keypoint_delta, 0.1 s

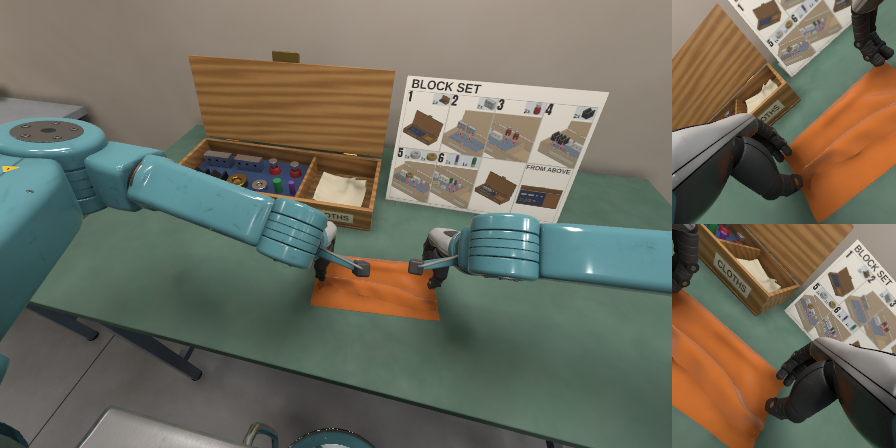R 183 438 269, -2 100 -7, 14 7 99, 30, tips 15 24 125, 21 69 125, 4 70 125. L -24 437 286, -1 100 -7, -13 -7 -99, 30, tips 15 -24 124, 21 -69 126, 4 -70 125. Base. Head 12 48. Camera 491, 0 74 67, 100 0 0

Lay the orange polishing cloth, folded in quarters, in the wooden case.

R501500514503502507502499508t500500500i500500500m499500500 L504500516502502502502500511t500500500i500500500m500501500
